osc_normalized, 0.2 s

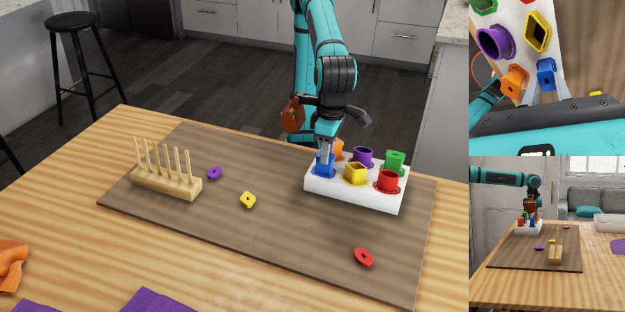R 446 287 985, 0 0 -100, 98 21 0, 30. Camera 1287 686 1652, -62 -52 -59, -62 78 -4

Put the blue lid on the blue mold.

[0.003, -0.002, 0.000, 0.000, 0.000, 0.000, 0.20]
